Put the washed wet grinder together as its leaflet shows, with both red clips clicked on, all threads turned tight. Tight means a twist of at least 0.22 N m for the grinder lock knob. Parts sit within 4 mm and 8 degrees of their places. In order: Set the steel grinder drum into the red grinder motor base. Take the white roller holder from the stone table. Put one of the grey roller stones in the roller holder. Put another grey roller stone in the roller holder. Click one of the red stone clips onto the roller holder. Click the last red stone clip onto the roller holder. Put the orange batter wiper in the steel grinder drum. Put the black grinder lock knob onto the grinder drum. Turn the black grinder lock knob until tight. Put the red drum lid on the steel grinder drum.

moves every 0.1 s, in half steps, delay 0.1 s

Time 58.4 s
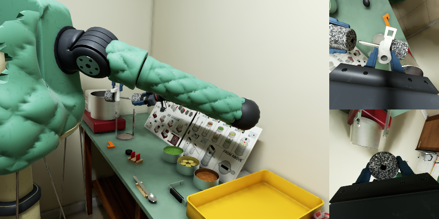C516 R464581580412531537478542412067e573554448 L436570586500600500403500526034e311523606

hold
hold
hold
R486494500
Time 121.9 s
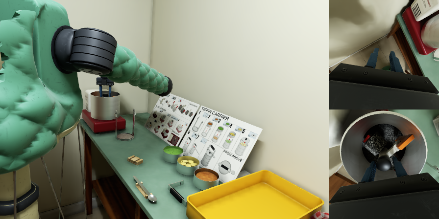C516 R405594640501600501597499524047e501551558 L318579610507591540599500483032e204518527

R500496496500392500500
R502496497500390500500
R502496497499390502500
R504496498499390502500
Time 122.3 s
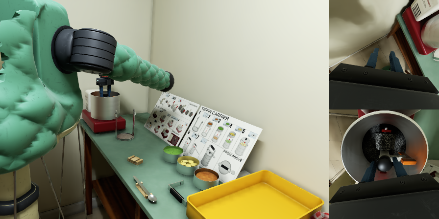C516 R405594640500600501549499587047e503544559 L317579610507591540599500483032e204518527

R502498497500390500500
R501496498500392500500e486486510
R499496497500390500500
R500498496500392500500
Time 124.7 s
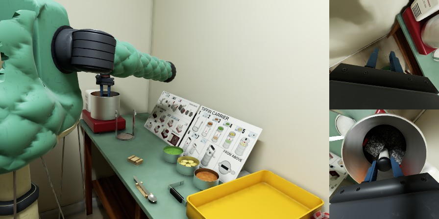C516 R405594640500600499404500529036e504536561 L317579610507591540599500483032e204518527

R502498497502610501500
R502498497502606501500
R504498498502608501500
R504498498503606499500
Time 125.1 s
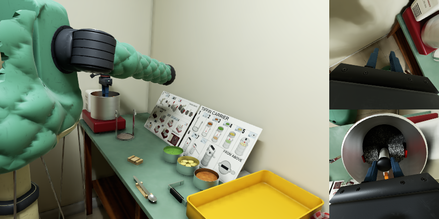C516 R404594640500600499455501590036e503540560 L317579610507591540599500483032e204518527

R505498496501608498500e484530499
R505498496503608499500
R503498495503608499500
R503498495500608500500
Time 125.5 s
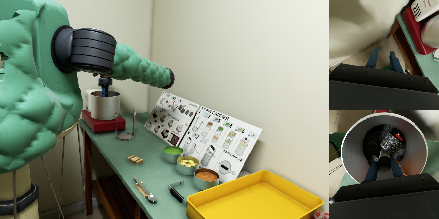C516 R404594641500600500535500594036e503545559 L317579610507591540599500483032e204518527

R503498495500606500500
R504498493501608498500
R504498493500610500500e477536500
R504498493500608500500e475538498
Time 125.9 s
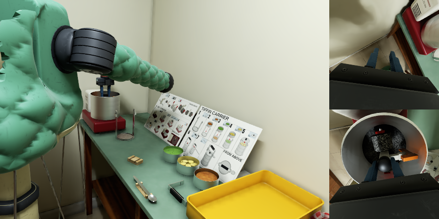C516 R404594641500600501592500540036e501551558 L317579610507591540599500483032e204518527

R503498492500606500500e474534500
R503498492500608500500e475534498
R503498492500606500500e471534501
R502498494500608500500e469536500
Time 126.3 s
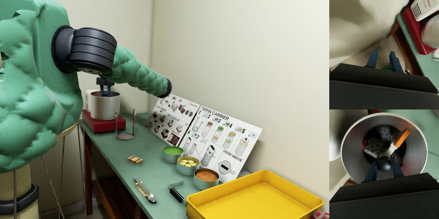C516 R405594641500600501593500462036e499558556 L317579610507591540599500483032e204518527

R502498494500608500500
R500498493500608500500
R500498493500610500500
R500498493500606500500
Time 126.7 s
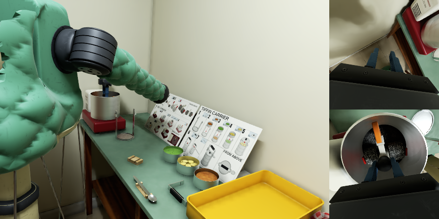C516 R405594641501600500536500407036e495565555 L317579610507591540599500483032e204518527

R499498494500604500500e476518501
R500498496502598501500e483506504
R500498496502576501500
R500498496500538500500
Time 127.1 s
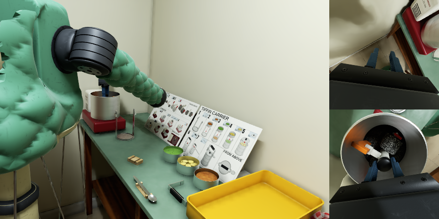C516 R405594640501600500463500407036e493569554 L318579610507591540599500483032e204518527

hold
hold
R500498496500498500511
hold
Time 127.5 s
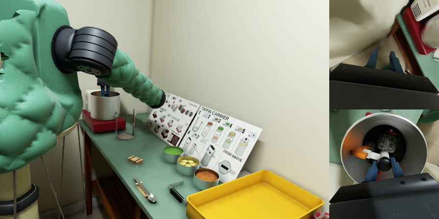C516 R405594640501600500454500411036e492569554 L317579610507591540599500483032e204518527

hold
hold
R501496498500492500500
R501496498500456500500
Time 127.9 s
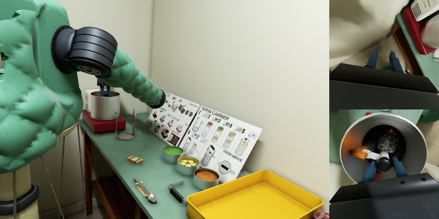C516 R405594640501600499456500410047e492569554 L317579610507591540599500483032e204518527

R501496498500416500500
R502496497500396500500
R502498497500394500500
R502496497499394502500
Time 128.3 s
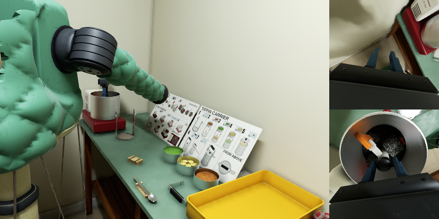C516 R405595640502600500525500403047e497561556 L317579610507591540599500483032e204518527

R501496498499390502500
R502496497500394500500
R502494497502394501500
R502496497499392502500
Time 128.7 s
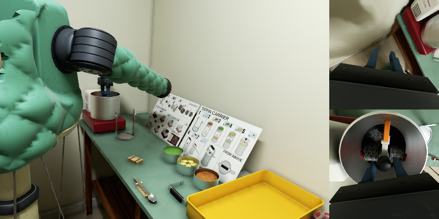C516 R405594640501600501588499452047e500553557 L317579610507591540599500483032e204518527

R501496498499392502500
R499498497500394500500
R502496497500392500500e495482508
R502496497500394500500
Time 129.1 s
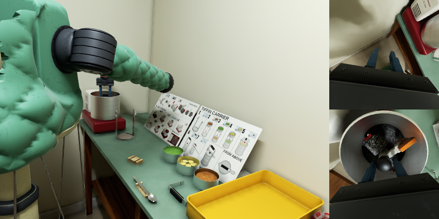C516 R405594640501600500595499530047e502547559 L317579610507591540599500483032e204518527

R501496498499392502500
R501496498500392500500
R502498497500392500500
R502496497500392500500
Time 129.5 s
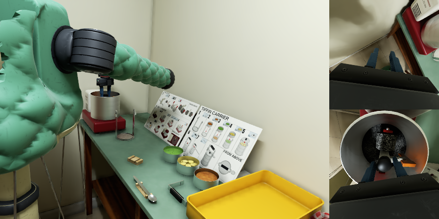C516 R405595640501600500542499591047e503542560 L317579610507591540599500483032e204518527

R502496497499394502500
R500496496499392502500
R502496497500392500500
R502496497500392500500
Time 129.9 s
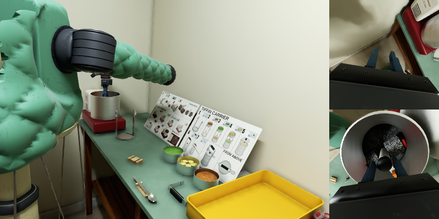C516 R405594640500600500464500593047e504537560 L317579610507591540599500483032e204518527

R502496497500392500500
R501496498500392500500
R499498497500392500500
R499496497500390500500
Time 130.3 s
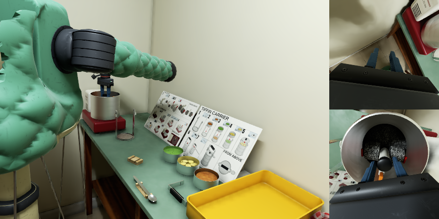C516 R405595640500600500408500538047e504533561 L317579610507591540599500483032e204518527

R502496497498392499500e487498506
R502496497498398499500
R502496497500410500460
R502496497500444500460
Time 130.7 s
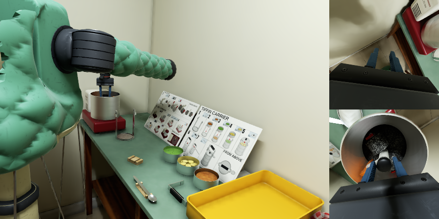C516 R405594640501600500407501464047e504531562 L317579610507591540599500483032e204518527

R502498497500478500460
R502498497500496500461
R501498498500508500500
R501498498500546500500
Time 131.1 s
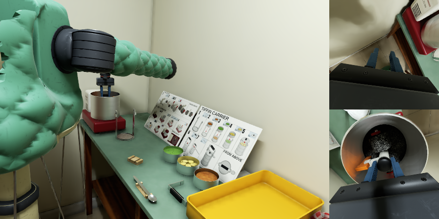C516 R405594640501600500410501457037e504530562 L317579610507591540599500483032e204518527

R501498498502584501500
R501498498502604501500
R502498497500608500500
R502498497500606500500
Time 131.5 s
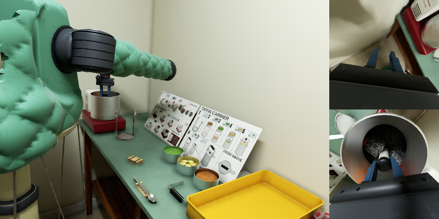C516 R405594640501600499403501526037e504533561 L317579610507591540599500483032e204518527

R502498497502608501500
R502498497502608501500
R504498498500606500500
R504498498502608501500
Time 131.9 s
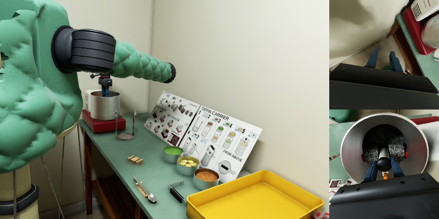C516 R404594640500600499452501588037e504536561 L317579610507591540599500483032e204518527

R504498498503608499500
R505498496501610498500
R503498495500608500500e483530501
R503498495500608500500
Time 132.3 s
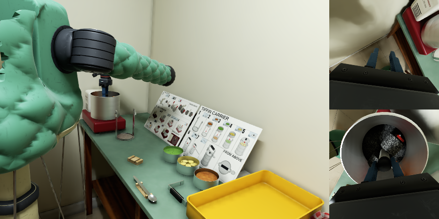C516 R404595640500600500521500598037e504539560 L317579610507591540599500483032e204518527

R503498495501606498500
R504498493501610498500
R504498493500608500500
R504498493500608500500
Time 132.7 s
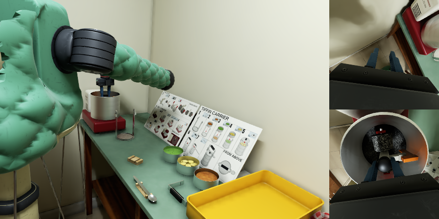C516 R404595641500600500590500544037e503546559 L317579610507591540599500483032e204518527

R504498493500608500500e477536500
R503498492500608500500
R503498492500606500500
R502498494500608500500
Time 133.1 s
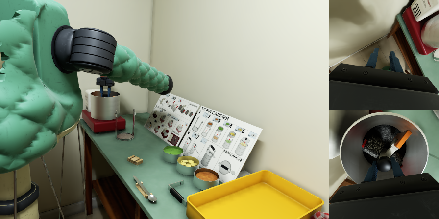C516 R405595641501600501594500465037e501552557 L317579610507591540599500483032e204518527

R502498494500606500500
R502498494500606500500
R500498493500608500500
R500498493500608500500
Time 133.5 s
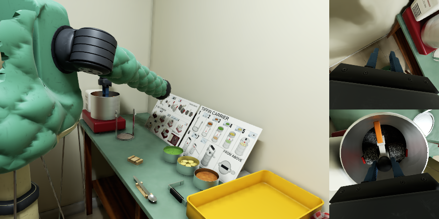C516 R405595641501600500540500408037e498559556 L317579610507591540599500483032e204518527

R500498493500606500500e467542496
R500498496502604501500
R500498496502592501500
R500498496502558501500
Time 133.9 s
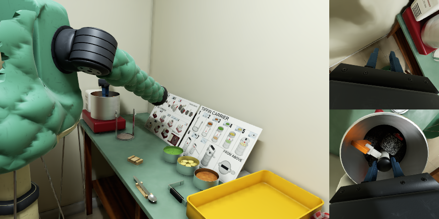C516 R405595640501600500467500406037e494567554 L317579610507591540599500483032e204518527

hold
hold
hold
R500498496500500500510
hold
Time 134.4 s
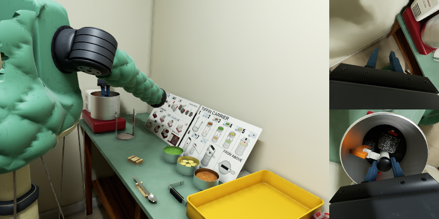C516 R405595640501600500458500409037e493568554 L318579610507591540599500483032e204518527

hold
R500498496500498500500
R501496498500474500500
R501496498500432500500
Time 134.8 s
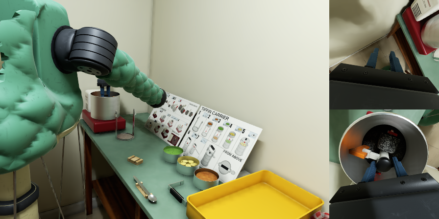C516 R405595640501600500464500407047e494567554 L317579610507591540599500483032e204518527

R502496497500400500500
R502496497500390500500
R501496498499388502500
R501496498499390502500
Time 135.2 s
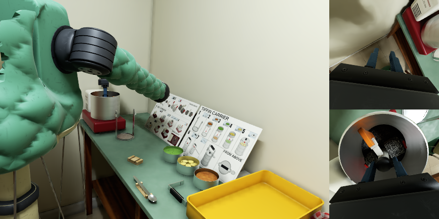C516 R405595640501600500541500409047e498559556 L318579610507591540599500483032e204518527

R502496497500386500500
R502496497500388500500
R499496497499390502500e496478510
R501496498499388502500
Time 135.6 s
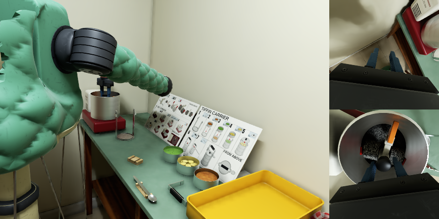C516 R405595640501600500595499469047e501552558 L317579610507591540599500483032e204518527

R500498496500386500500
R502496497502388501500
R502496497499388502500
R502496497500388500500
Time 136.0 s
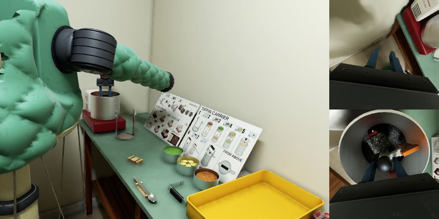C516 R405595640500600500586500552047e503545559 L317579610507591540599500483032e204518527

R501496498500388500500
R502496497500388500500
R501494498499386502500
R502498497499386502500
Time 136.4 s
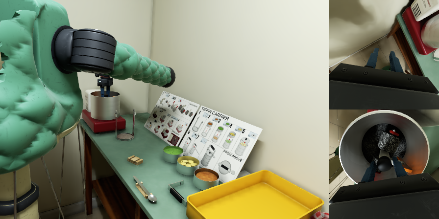C516 R405595640500600500518500598047e504540560 L317579610507591540599500483032e204518527

R502496497500388500500
R502496497500388500500
R500496496500388500500
R501496498500388500500e486494508
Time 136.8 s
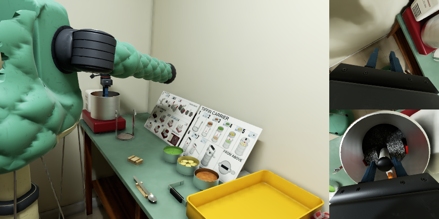C516 R405595640500600500438500579047e504535561 L317579610507591540599500483032e204518527

R501496498500392500500
R502498497499396502500
R502496497500424500460
R502496497500464500460
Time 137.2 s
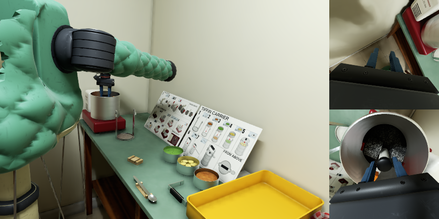C516 R405595640500600500402500519041e504533561 L317579610507591540599500483032e204518527

R500496496500490500460
hold
R502498497500524500500
R502498497500564500500
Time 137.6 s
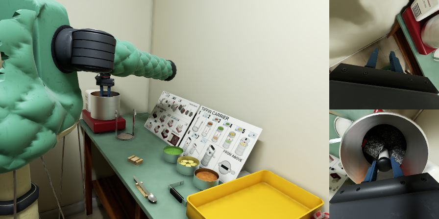C516 R405595640500600500402500520037e504533561 L317579610507591540599500483032e204518527

R502498497500596500500
R502498497500606500500
R502498497500610500500
R502496497500612500500
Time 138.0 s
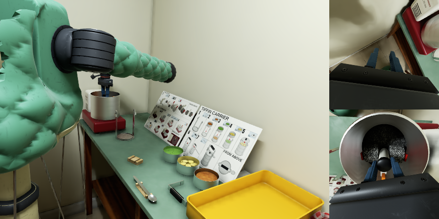C516 R404595640500600500443500582037e504536561 L317579610507591540599500483032e204518527

R502496497500612500500
R503496495500612500500
R503496495500610500500
R503496495500612500500e483532501
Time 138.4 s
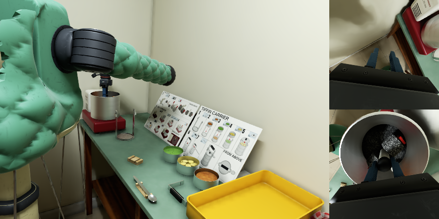C516 R404595640500600500523500597037e504540560 L317579610507591540599500483032e204518527

R503496495500610500500
R503496495500612500500
R503496495500612500500
R503496495500610500500
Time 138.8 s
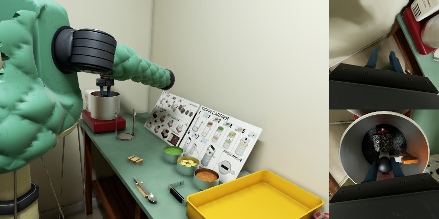C516 R405595641500600500586500550037e503545559 L317579610507591540599500483032e204518527

R503496495500612500500
R503496495500612500500
R502496497500610500500e474536500
R502496497500612500500
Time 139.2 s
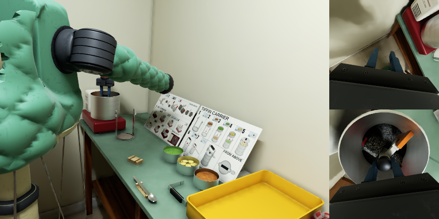C516 R405595640500600501596500472037e501551558 L317579610507591540599500483032e204518527

R502496497500610500500
R504498498500604500500
R502498497500574500500
R504498498500538500500
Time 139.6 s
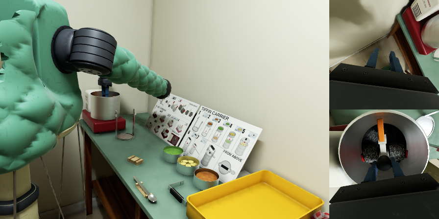C516 R404595640500600500555500416038e499557557 L317579610507591540599500483032e204518527

hold
hold
R505498496500524500500
R505498496500548500500
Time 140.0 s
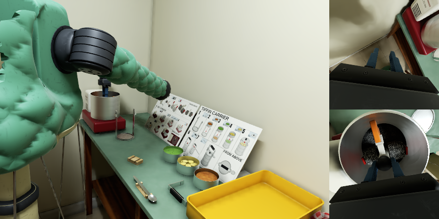C516 R404595640500600500545500411038e498558556 L317579610507591540599500483032e204518527

R503498495501556498500
R503498495501554498500
R503498495500554500500
R503498495500550500500
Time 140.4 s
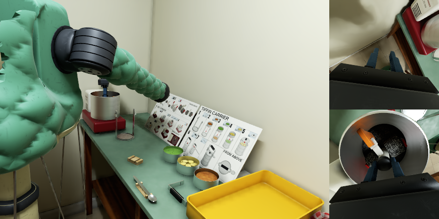C516 R405595640501600500506500400038e497562556 L317579610507591540599500483032e204518527

R502498494500532500500
hold
R500498496
hold
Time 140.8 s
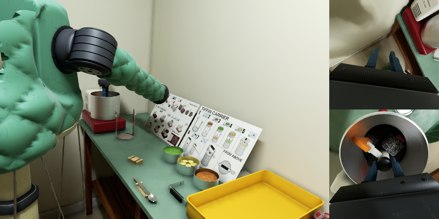C516 R405595640501600500492500400037e496563555 L318579610507591540599500483032e204518527

R500498496500500500510
hold
hold
hold
R499498497500492500500
